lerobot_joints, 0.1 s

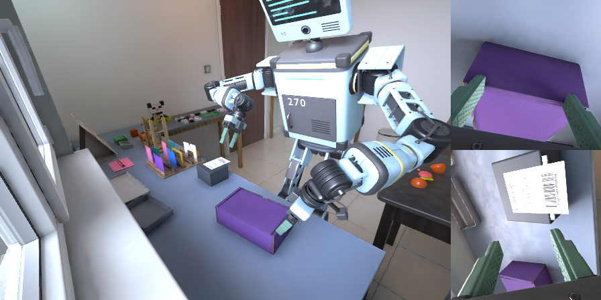R joints 94 55 -92 138 37 -84 -1, 434 -210 178, 58 -1 -81, -81 4 -58, 56. L joints 81 39 -68 71 92 -69 -59, 586 221 84, 6 -46 -89, 99 14 0, 91. Torso joints 455. Base. Camera 1029 474 552, -59 -69 -41, -74 67 -7
{"right_j1.pos": 94.5, "right_j2.pos": 55.4, "right_j3.pos": -92.0, "right_j4.pos": 138.3, "right_j5.pos": 37.1, "right_j6.pos": -84.1, "right_j7.pos": -1.4, "right_grip.pos": 51, "left_j1.pos": 81.1, "left_j2.pos": 38.8, "left_j3.pos": -68.3, "left_j4.pos": 70.7, "left_j5.pos": 91.7, "left_j6.pos": -69.3, "left_j7.pos": -58.6, "left_grip.pos": 83, "t1.pos": 455.5, "forward.pos": 0.0, "left.pos": 0.0, "turn_left.pos": 0.0}

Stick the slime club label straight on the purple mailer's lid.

{"right_j1.pos": 88.6, "right_j2.pos": 60.6, "right_j3.pos": -97.7, "right_j4.pos": 139.4, "right_j5.pos": 21.3, "right_j6.pos": -79.7, "right_j7.pos": 2.2, "right_grip.pos": 51, "left_j1.pos": 80.6, "left_j2.pos": 38.4, "left_j3.pos": -68.8, "left_j4.pos": 69.9, "left_j5.pos": 90.8, "left_j6.pos": -68.6, "left_j7.pos": -59.1, "left_grip.pos": 82, "t1.pos": 454.8, "forward.pos": 0.0, "left.pos": 0.0, "turn_left.pos": 0.0}
